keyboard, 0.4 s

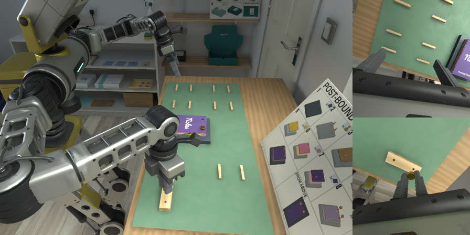R -37 533 438, 0 100 1, 57 1 -82, 16. L -5 458 1008, 34 94 2, 3 1 -100, 110. Base. Camera 615, -1 58 81, 100 2 0

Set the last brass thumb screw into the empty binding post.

R> d28 r5 w71 q38 x16
